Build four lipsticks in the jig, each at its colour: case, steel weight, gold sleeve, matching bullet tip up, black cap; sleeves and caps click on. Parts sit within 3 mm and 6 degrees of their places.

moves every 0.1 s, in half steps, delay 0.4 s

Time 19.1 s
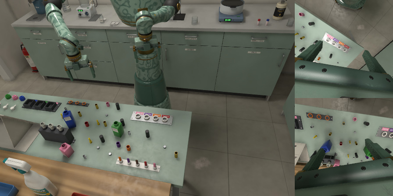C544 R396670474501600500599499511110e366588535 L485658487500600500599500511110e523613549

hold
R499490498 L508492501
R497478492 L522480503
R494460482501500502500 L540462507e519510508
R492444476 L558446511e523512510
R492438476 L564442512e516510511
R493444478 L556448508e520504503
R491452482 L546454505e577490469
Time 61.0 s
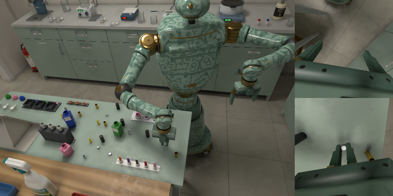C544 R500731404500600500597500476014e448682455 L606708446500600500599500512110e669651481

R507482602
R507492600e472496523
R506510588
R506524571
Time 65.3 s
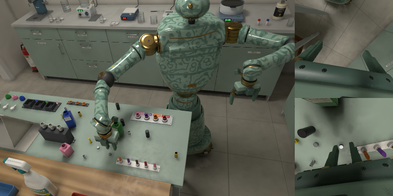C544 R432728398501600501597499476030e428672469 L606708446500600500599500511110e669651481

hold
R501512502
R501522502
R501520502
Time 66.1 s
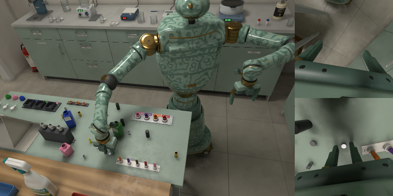C544 R428736395500600500597500476030e430675467 L606708446500600500599500511110e669651481

hold
hold
hold
hold
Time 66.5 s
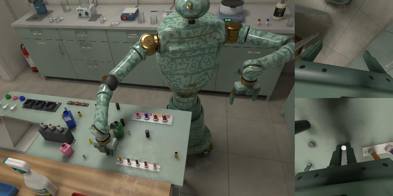C544 R428737395500600500597500476014e431676467 L606708446500600500599500511110e669651481

R502482503
R509460508
R529440526
R555436546
R573448563
R583464573
R588478577
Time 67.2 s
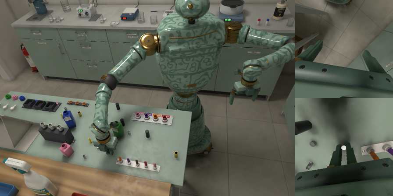C544 R429733395500600500597500476014e429674468 L606708446500600500599500511110e669651481

R591484577
R591490577
R592496579
R592500579
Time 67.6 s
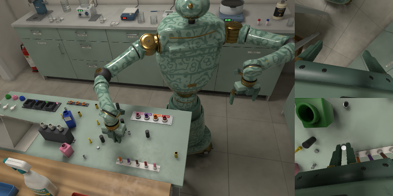C544 R442723407499600499597501476014e421669477 L606708446500600500599500512110e669651481

R591502577
R591504577
R589506575
R583510570
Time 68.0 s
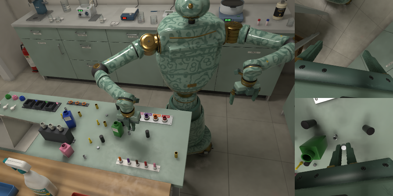C544 R460721423499600499597501476014e418666482 L606708446500600500599500512110e669651481

R573516563
R552522546
R530522527
R513514510
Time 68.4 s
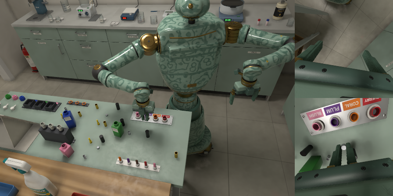C544 R478721439499600500597501476014e419667481 L606708446500600500599500511110e669651481

R505506504
hold
hold
R498504501
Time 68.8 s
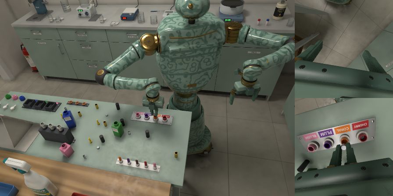C544 R489725449500600500597501476014e422672477 L606708446500600500599500511110e669651481

R498512501
R498514501
R500512500499500498511
hold
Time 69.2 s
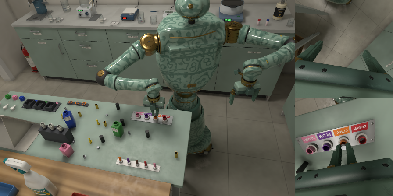C544 R490726449500600500597500476014e423673477 L606708446500600500599500511110e669651481

hold
hold
R501500502
hold
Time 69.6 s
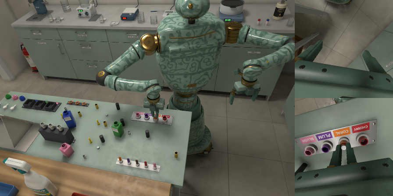C544 R489729449500600500597500476014e423674477 L606708446500600500599500511110e669651481

hold
hold
R490486503
R475472506
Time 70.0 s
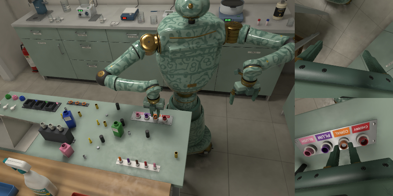C544 R489729449501600500597500476025e422674478 L606708446500600500599500512110e669651481

R446470511
R419476519
R401484522
R395490524501500502505
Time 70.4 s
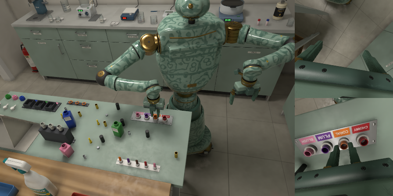C544 R489729449501600500597500476025e422673478 L606708446500600500599500512110e669651481

R394494522
R395496524
R394498525
R394500525
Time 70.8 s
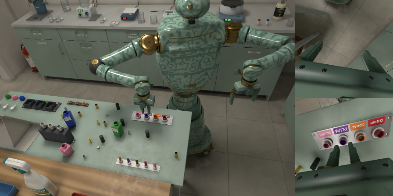C544 R474724452501600500597499476025e413660491 L606708446500600500599500511110e669651481

R394504522
R394508522
R394512522
R400518523e506486531
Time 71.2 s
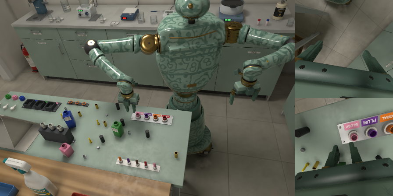C544 R452723456500600500597500476030e409641509 L606708446500600500599500512110e669651481

R411526522
R428534517
R454534509
R478530504
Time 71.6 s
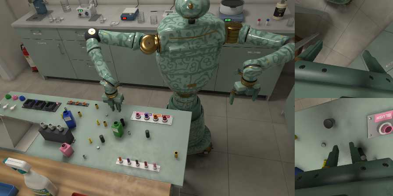C544 R430725460500600500597500475030e411631519 L606708446500600500599500512110e669651481

R494518502
hold
hold
hold
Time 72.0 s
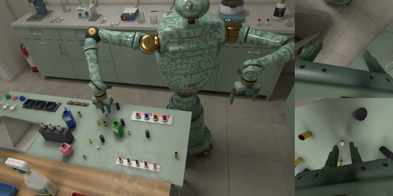C544 R414731464500600500597500476030e411632521 L606708446500600500599500511110e669651481

R500510500
R501522502
R501520502
R500510500500500500470
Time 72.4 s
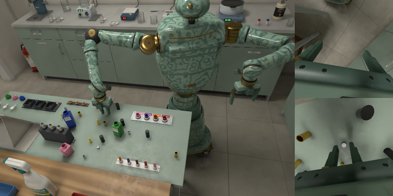C544 R414733464500600500597500476030e411633520 L606708446500600500599500511110e669651481

R500504500
R501504502
hold
hold
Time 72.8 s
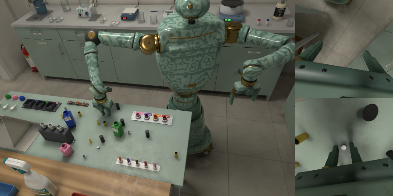C544 R414737464500600500597500476030e410634519 L606708446500600500599500511110e669651481

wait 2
R503486500
R507464500
R526440495
R551430492e507478520
R578442487
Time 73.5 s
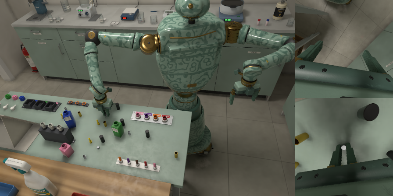C544 R414737464500600500597500476014e410634518 L606708446500600500599500511110e669651481

R594460482
R603478480
R606488481
R608498481
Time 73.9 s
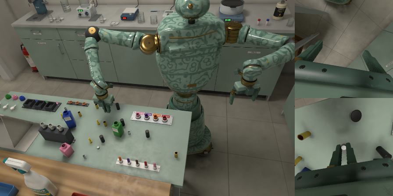C544 R419727463499600500597501476014e412630522 L606708446500600500599500511110e669651481

R606504481
R597510482499500498500
R581518484
R556522491
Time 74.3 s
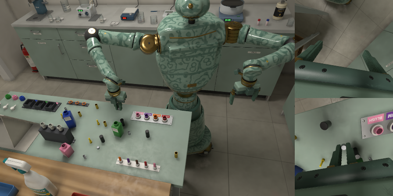C544 R439721459499600500597501476014e411632517 L606708446500600500599500512110e669651481

R529524496
R510516500
R503506500
hold
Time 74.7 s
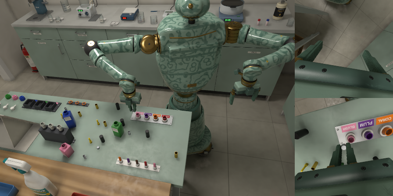C544 R459723456500600500597500476014e410645504 L606708446500600500599500511110e669651481

hold
R500506500
R500512503
R500514503
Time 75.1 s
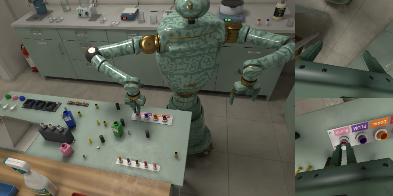C544 R463726456500600500597500476014e410651501 L606708446500600500599500511110e669651481

R500512500500500500511
hold
hold
hold
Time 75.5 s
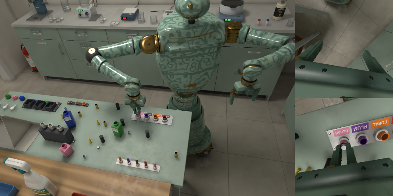C544 R463728456500600500597500476014e410651500 L606708446500600500599500512110e669651481

hold
hold
R498480501
R495458496
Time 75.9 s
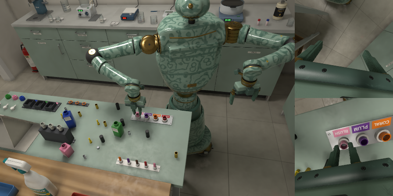C544 R463729456500600500597500476025e410652500 L606708446500600500599500512110e669651481

R481436482
R466424468
R446430451
R432446439500500500505
R423464431
